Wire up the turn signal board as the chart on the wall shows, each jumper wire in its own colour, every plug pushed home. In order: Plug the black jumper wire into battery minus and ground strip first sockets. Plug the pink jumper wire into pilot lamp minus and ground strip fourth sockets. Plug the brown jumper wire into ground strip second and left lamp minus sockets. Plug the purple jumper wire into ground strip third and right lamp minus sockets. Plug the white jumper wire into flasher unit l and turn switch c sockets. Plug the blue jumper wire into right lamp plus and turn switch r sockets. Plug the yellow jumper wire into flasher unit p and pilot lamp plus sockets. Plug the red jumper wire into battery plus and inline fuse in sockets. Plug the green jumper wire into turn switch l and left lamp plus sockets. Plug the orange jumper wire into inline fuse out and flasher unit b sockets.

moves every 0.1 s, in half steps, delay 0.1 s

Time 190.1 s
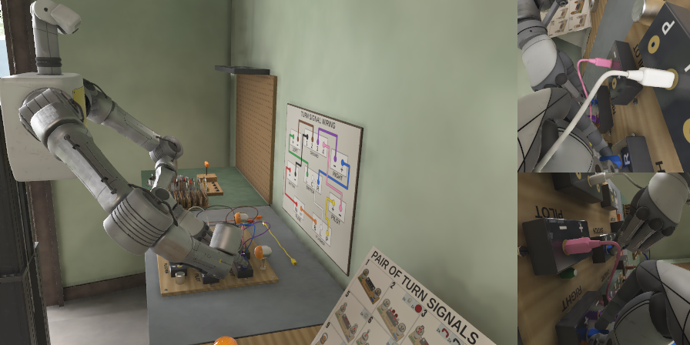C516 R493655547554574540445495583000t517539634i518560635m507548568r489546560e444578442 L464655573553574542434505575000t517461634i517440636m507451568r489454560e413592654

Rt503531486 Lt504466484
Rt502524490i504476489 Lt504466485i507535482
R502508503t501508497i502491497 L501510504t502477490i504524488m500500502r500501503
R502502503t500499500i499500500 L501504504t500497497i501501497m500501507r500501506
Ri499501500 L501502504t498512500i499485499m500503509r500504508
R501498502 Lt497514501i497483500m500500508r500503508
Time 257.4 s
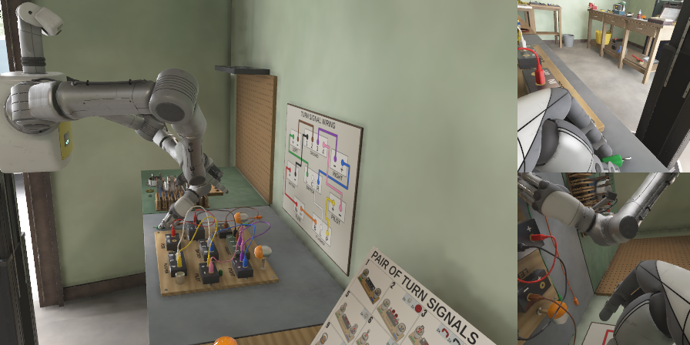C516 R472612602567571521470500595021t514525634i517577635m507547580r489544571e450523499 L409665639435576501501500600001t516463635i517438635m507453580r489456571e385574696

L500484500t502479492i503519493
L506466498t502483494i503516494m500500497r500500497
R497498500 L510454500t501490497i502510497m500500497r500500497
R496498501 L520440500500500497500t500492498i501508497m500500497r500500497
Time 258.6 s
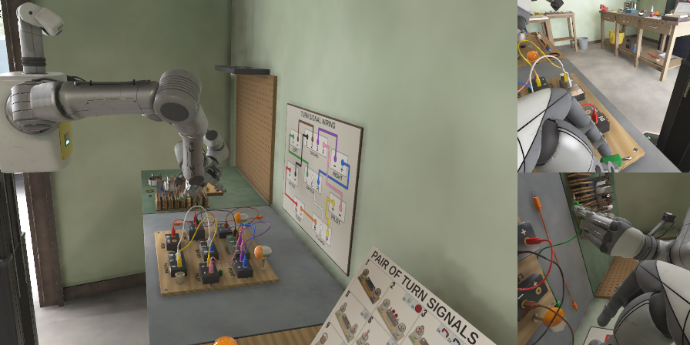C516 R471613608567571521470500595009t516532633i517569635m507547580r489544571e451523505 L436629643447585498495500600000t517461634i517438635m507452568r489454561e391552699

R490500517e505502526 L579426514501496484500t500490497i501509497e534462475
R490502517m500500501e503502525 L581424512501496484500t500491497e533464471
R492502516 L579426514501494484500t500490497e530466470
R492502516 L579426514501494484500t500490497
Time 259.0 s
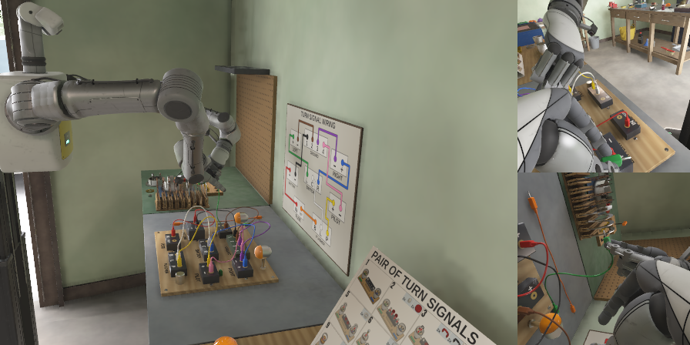C516 R469614612567571521470500595014t515529634i516571635m507547580r489544571e452523509 L454614646457590496492500600001t517461634i517438635m507451568r488453560e397543695

R493500518 L579426514502494486500t501488496i502511496
R491502519 L580426511504494485500t500486495i502513495
R491502519 L578424512503494483500t501484495i503515495
R492502516 L569424509503494483500t501483494i503517494
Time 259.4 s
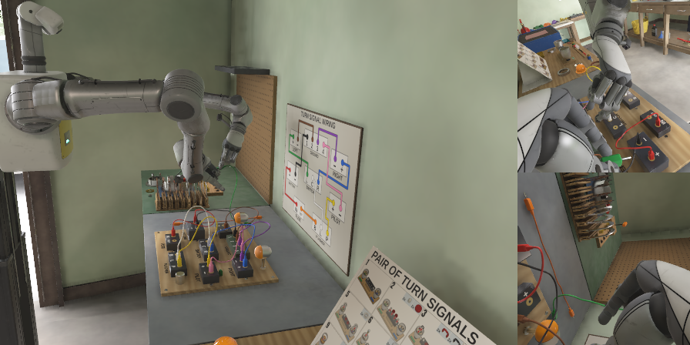C516 R468615615567571521470500595014t515529634i516571635m507547581r489544571e452523514 L472599649467594495487500599000t517461634i517438635m507451568r488453560e403537687

R490500517 L555422504504494485500t501481493i503519493e532462456
R490500517 L535418494504496485500t501481493i503519492e515452474
R490500517 L514416485502496486500t500487496i502513495m500500499
R491500519 L492414476502494486500t500492497i501508497
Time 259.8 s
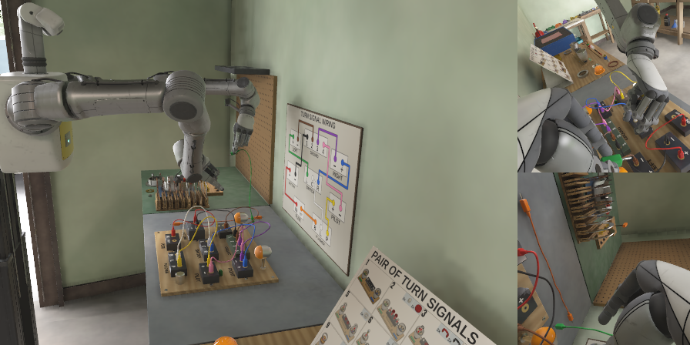C516 R467615619567571521470500595014t515529634i516571635m507547581r489544571e453524518 L481583648477597496484500599000t517461634i518438635m507451568r488453560e405527684

R490502520 L476414471502494486500t500492497
R491502519 L465418466502496489500t500492497e466450532
R491502519500502500500 L460426462502496489500t500491498
R493502518 L460436460502496489500t500489497i502510497
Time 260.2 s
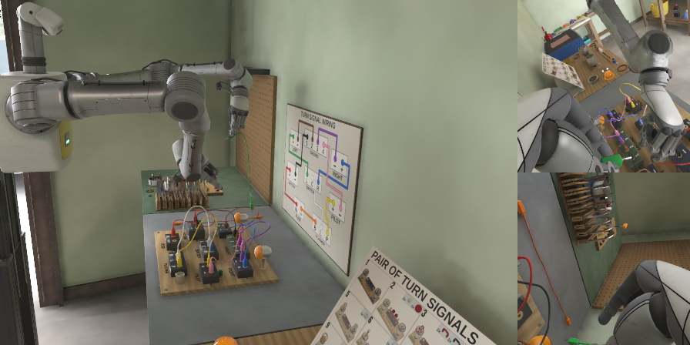C516 R466616624567571521470500595014t515529634i516571635m507547581r489544571e453525522 L476566642486599497480500598001t517462634i517438635m507451567r488453560e397516693

R495500516e500504520 L462446461502496489500t500487496i502512496
R493500515e498506521 L462458461502496489500t500489497i502510497
R492500513e498504521 L461466464502496489500t500487496i502512496
R494502512 L466474468500496490500t500490497i501510497
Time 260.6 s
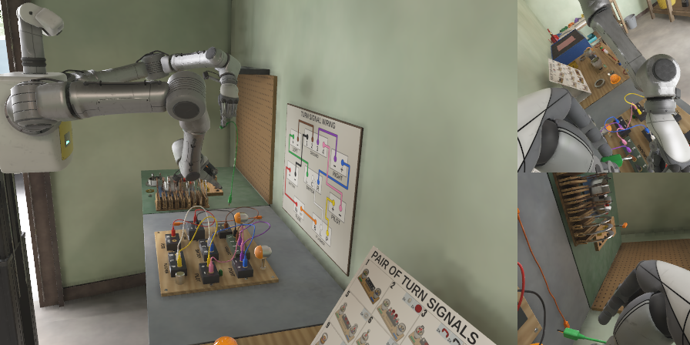C516 R465617627567571520471500596014t515529634i516571635m507547581r489544571e452525526 L468557634495600499477499597000t517461634i518438635m507451567r488453560e390510698

R495500511 L473478473500496493500t500488496i501513496
R495500506 L480486480499498496500t500492497i501509497
R497498502 L488488487500498497500t500492497
L491494492t500492497
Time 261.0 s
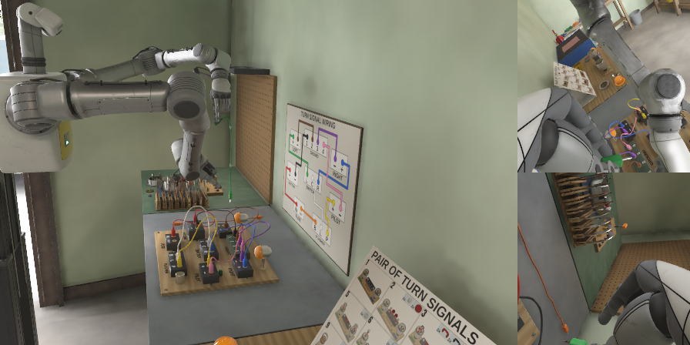C516 R464617629568571520471500596014t515529634i516571635m507547581r489544571e452525528 L465554630499600499475500597001t517462634i517438635m507451567r488453560e387507700

Lt500491497i501508497
Lt500491497
Lt500491497
Lt500491498
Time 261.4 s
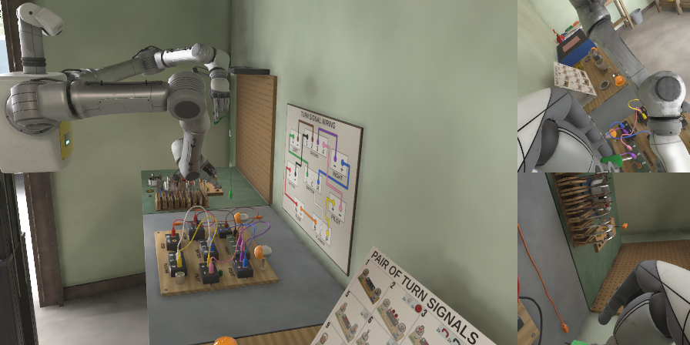C516 R464617629568571520471500596014t515529634i516571635m507547581r489544571e452525528 L464554630499600499475500597001t517462634i517438635m507451567r488453560e387506700

R501500502502498499500 Lt500491498
R510506503503494500500 Lt500491498
R521512505501490502500 Lt500491497
R532520509501486502500 Lt500491497
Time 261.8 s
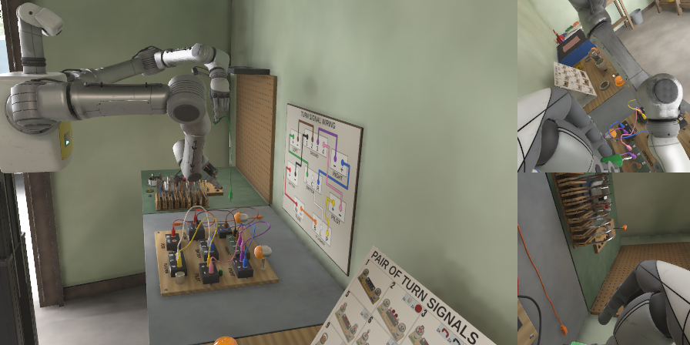C516 R466618630566571524467500594014t515529634i516571635m507547581r489544571e453528526 L464554630499600499475500597001t517462634i517438635m507451567r488453560e387507700

R535526511503488500500 Lt500491497
R533530511 Lt500491497
R526526508501498502500 Lt499491497
R518522507 Lt499491497
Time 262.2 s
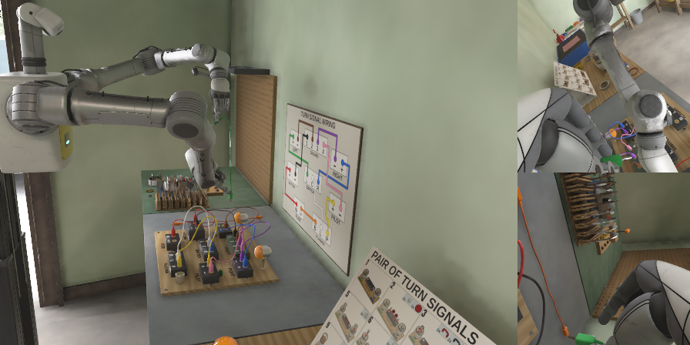C516 R474625633564571528462499592014t515529634i516571635m507547581r489544571e453539524 L464554630499600499475500597001t517461634i517438635m507451567r488453560e387507700

R514514505t500503500i500497500 Lt499492497
R508508504t501505500i500495500 Lt499491497
R502504503 Lt499491497
Rt501504500i501494500 Lt499491498
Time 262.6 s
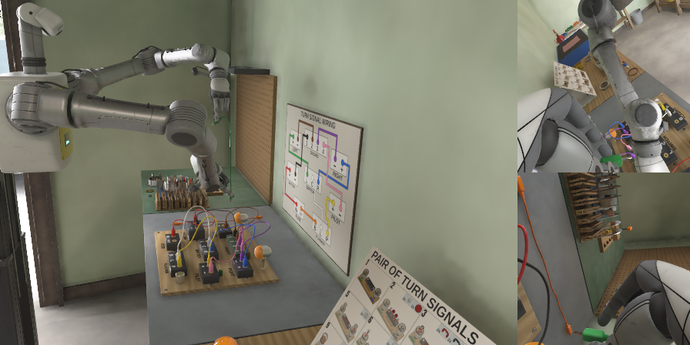C516 R476627634564571528462498592008t516533634i517567636m507547580r489544571e452543524 L464554630499600499475500597001t517462634i517438635m507451567r488453560e387506700

Rt501503500i501495500 Lt499491498
Rt501503500i501495500 Lt499491498
Rt500503500i500495500 Lt499491497
Rt500501500 Lt499491497
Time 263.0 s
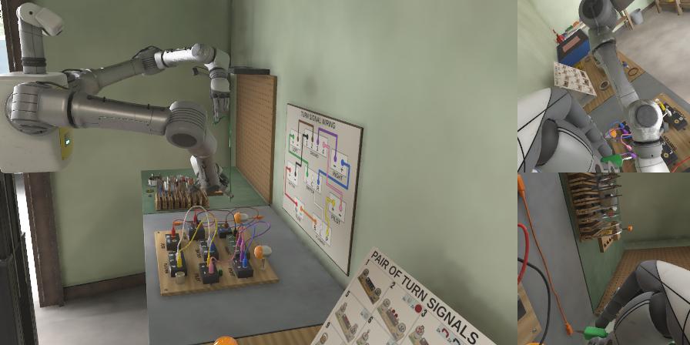C516 R476627634564571528462498592002t516536634i517562636m507547580r489544571e452543524 L464554630499600499475500597001t517462634i517438635m507451567r488453560e387507700

Rt501506498i501493497m500500499 Lt499491497
R498496494t501514495i502487494m500500496r500500497 L498502497500500497500t499491497
R496494488500502500500t502520493i503482492 L498514497501500494500t499491497e503504500
R491490482500504500500t502519493m500500496r500500497 L499530498503500490500t499491497e501510504
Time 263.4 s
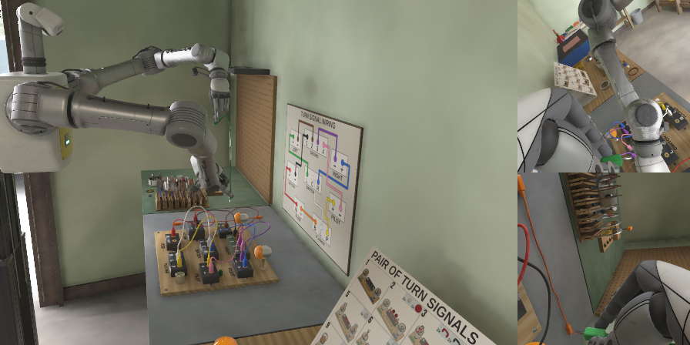C516 R476627633564571528462498593000t516537634i517560635m507547577r489544569e452543524 L464555630500600500475500597001t517461634i517438635m507451567r488453560e386507701

R487484472500508500500t501519493m500500497r500500497e502472493 L500546497505500486500t499491497e496514508
R483480460500512500500t501519493m500500497r500500497e502460486 L500566497506498481500t499491497
R481474450498514501500t501518494m500500497r500500497e505454484 L502584496507498475500t499490497i502510497
R477472442498516501500t501518494m500500497r500501497e500452480 L502600496508498470500t499488496i502512496
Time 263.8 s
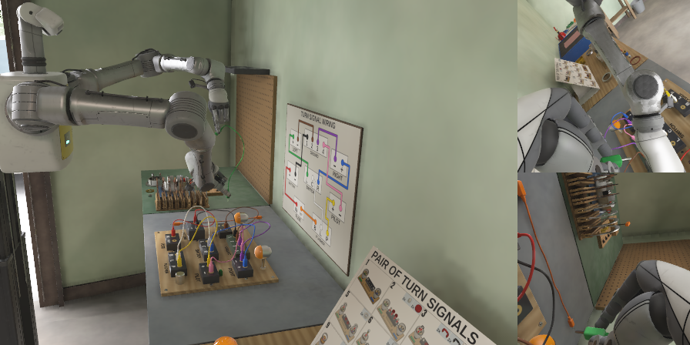C516 R473623625566572523469498595000t516538634i517560635m507547574r489544565e453534521 L466569630513599504474500597001t517461634i517438635m507451567r488453560e384510704

R478472439498518501500t501518494m500500497r500501497 L503606498509498468500t499486496i502514495
R477472438498518501500t501518494m500500497r500501497 L502608496509498468500t500484495i503515494
R477470438498518501500t501519493m500500497 L502608496508498467500t500482494i503517493
R477470438497518502500t501519493m500500497r500501498 L501610494508500467500t500481493i503519492
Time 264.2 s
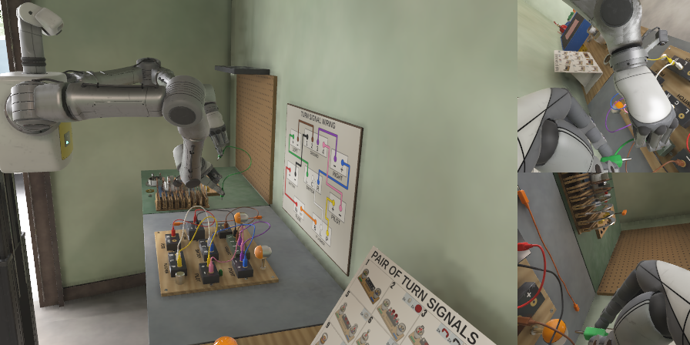C516 R468618612567572514481499598000t516537634i517560635m507548570r489545562e453525514 L468591630534594510472499596000t517461634i518438635m507451567r488453560e383521707

R477470438497518502500t501519493m500501498e494460475 L501612494508500467500t500481493
R476474441498518501500t501518494m500501498r499501499e494466475 L501612494508498467500t500481493
R477476442498518501500t501518494e493478470 L502608496508498470500t500481493
R479486448498516501500t501518494e496500461 L503602498507498472500t500481493
